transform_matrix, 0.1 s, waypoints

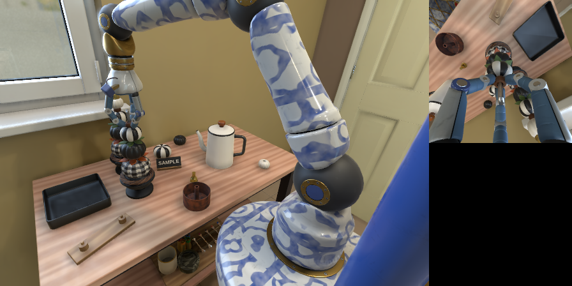R 544 193 1014, 4 2 -100, 94 34 4, 19, tips 0 -19 145, 15 9 145, -14 8 145. Base. Camera -50 359 1258, 68 -56 -47, -62 -78 4
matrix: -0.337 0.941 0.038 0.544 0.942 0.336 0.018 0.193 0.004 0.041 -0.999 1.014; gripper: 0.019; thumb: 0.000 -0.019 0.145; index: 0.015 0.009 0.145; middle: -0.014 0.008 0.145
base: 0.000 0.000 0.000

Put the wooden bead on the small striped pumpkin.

matrix: -0.343 0.938 0.043 0.544 0.939 0.342 0.020 0.194 0.004 0.047 -0.999 1.015; gripper: 0.005; thumb: 0.000 -0.015 0.144; index: 0.011 0.006 0.143; middle: -0.010 0.006 0.144
base: 0.000 0.001 -0.001
